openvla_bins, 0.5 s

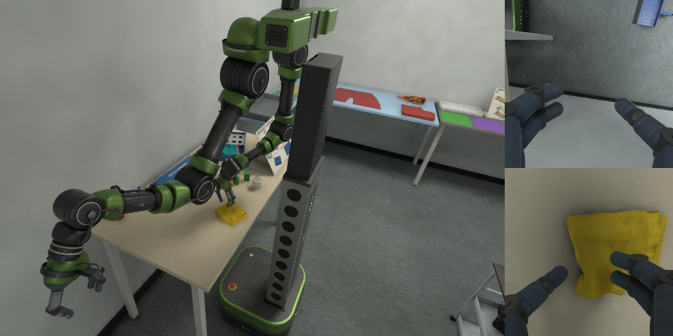R -140 175 1446, 4 87 49, 75 30 -59, 45, tips 0 -32 145, 12 31 147, -12 31 147. L -402 307 657, -5 83 56, -35 51 -79, 55, tips 0 37 146, 12 -36 147, -12 -35 147. Base. Camera 1014, 6 -83 -56

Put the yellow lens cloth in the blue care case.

127 137 133 126 129 127 91 128 128 128 128 128 128 128 128 128 128 128 128 128 128 128 112 128 128 128 128 128 128 128 128 128 128 128 128
